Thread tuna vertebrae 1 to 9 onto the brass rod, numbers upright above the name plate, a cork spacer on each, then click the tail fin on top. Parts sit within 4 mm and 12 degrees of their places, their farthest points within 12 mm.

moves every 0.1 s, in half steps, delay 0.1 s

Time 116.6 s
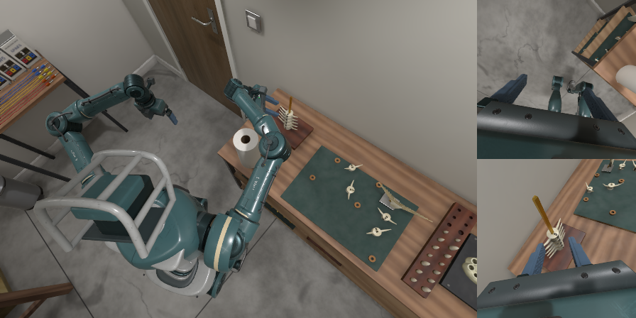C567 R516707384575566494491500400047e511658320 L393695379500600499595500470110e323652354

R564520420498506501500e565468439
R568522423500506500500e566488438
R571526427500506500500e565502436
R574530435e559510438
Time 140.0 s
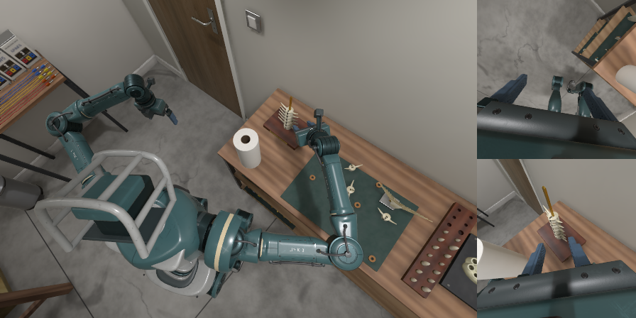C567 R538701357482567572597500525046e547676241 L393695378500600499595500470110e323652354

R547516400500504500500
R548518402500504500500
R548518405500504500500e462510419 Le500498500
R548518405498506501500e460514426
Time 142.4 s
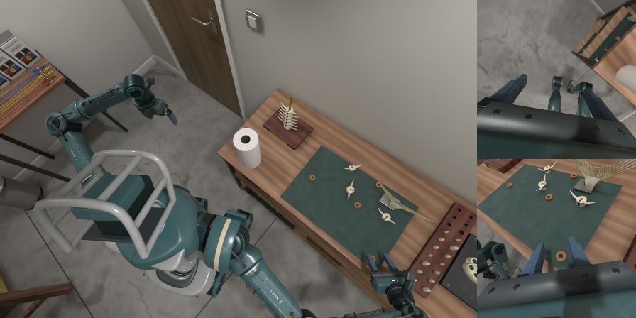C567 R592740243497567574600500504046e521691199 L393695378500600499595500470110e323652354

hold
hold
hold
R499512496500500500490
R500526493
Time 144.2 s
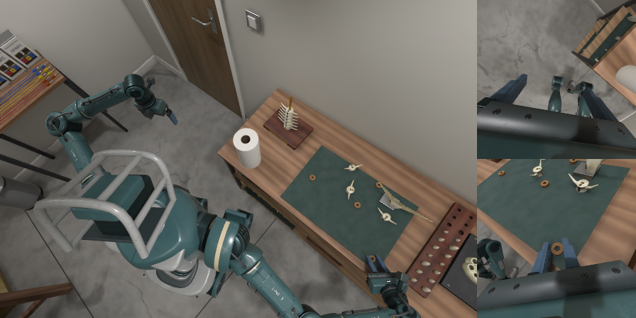C567 R592750242497567574600500504023e521695201 L393695378500600499595500470110e323652354

hold
R500500500500500500493
R500500500500500500504
hold
R500492500
R500478500e499496496
R495460511e492490489
R488444531500498500500e486482483
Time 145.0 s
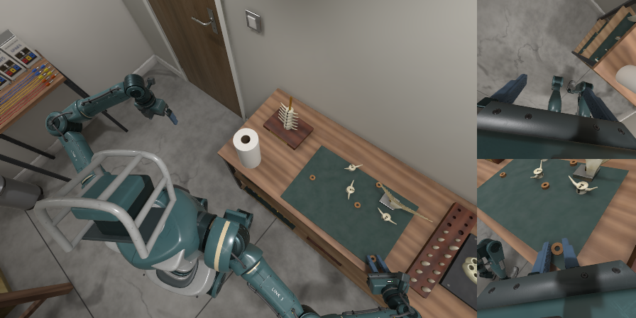C567 R592746242497567574600500504023e520694199 L393695378500600499595500470110e323652354

R478438555
R467444578501496502500
R460450589501494502500
R462452591
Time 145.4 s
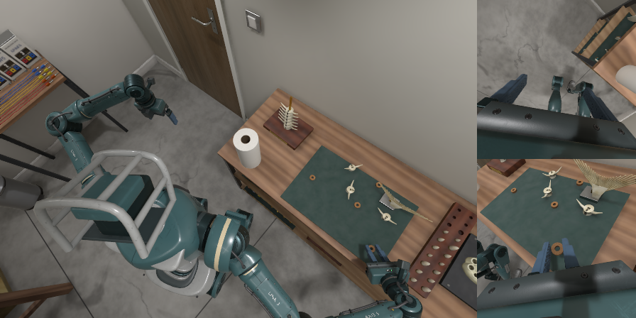C567 R587734256495567574600500507023e518689196 L393695378500600499595500470110e323652354

R463452593503496500500
R462452591503494500500
R462452591e514490510
R462452591500496500500
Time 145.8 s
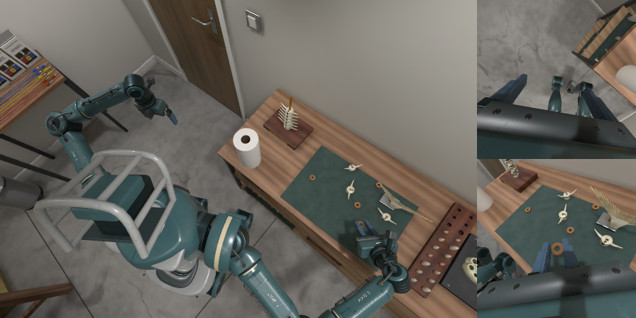C567 R578723276492567574599500510023e519685197 L393695378500600499595500470110e323652354

R463450593500494500500
R463452593500494500500
R460454592501496502500
R460456592501496502500
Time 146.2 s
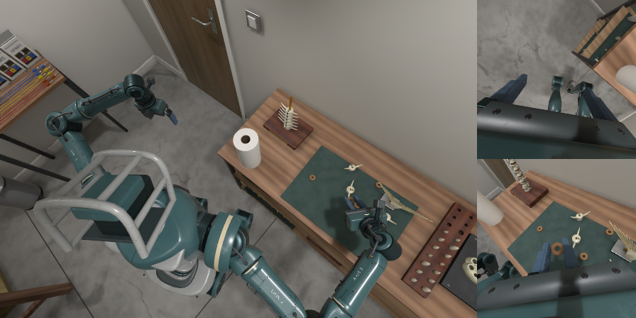C567 R570713297490567573599500514023e526681203 L393695378500600499595500470110e323652354

R460456592502494499500e539490541
R461456594502494499500e543496553
R461456594501496502500
R461458594500496500500
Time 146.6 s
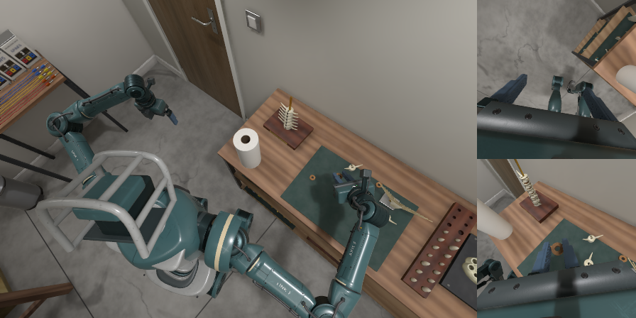C567 R561703318487567573598500517023e536678214 L393694378500600499595500470110e323652354

R461462594500496500500
R461460594500496500500
R461460594500496500500
R461462594502494499500
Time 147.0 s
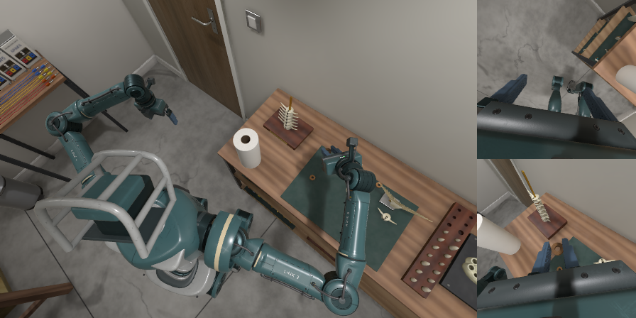C567 R553694339485567572598501520023e544676231 L393695378500600499595500470110e323652354

R461462594
R461462594501496502500
R461464597500494500500
R461464597e503478598
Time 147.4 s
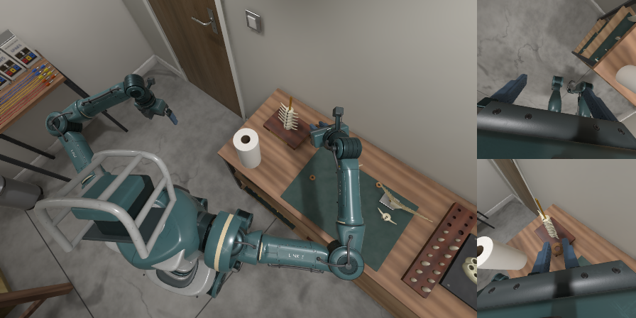C567 R544686360481567572597501524023e548674253 L393695378500600499595500470110e323652354

R461464597502496499500
R461464594502496499500
R461468594500496500500
R462470595502496499500
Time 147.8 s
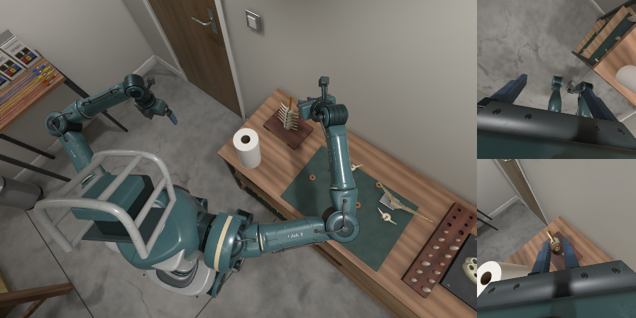C567 R535679381479567571596500528023e546668275 L393695378500600499595500470110e323652354

R466492580503496500500
R478526555
R490546531
R496544512500500500500
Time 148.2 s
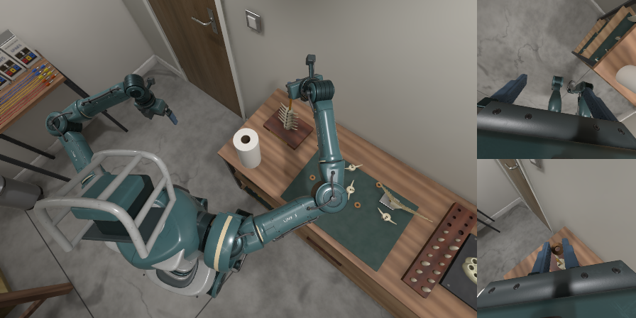C567 R529680396477567571595501530023e542669287 L393695378500600499595500470110e323652354

R498530501
hold
hold
hold
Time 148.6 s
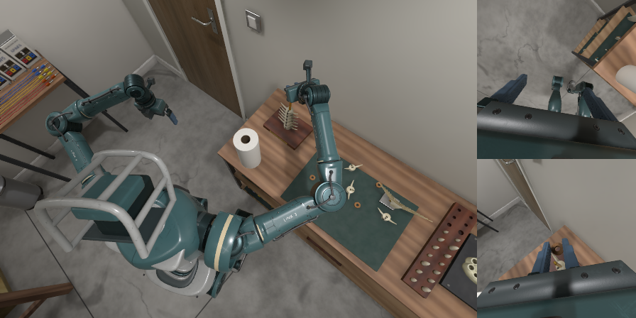C567 R529685397477567571595501530023e542670287 L393695378500600499595500470110e323652354

hold
R500500500
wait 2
R499502491
R497504478
R495508472
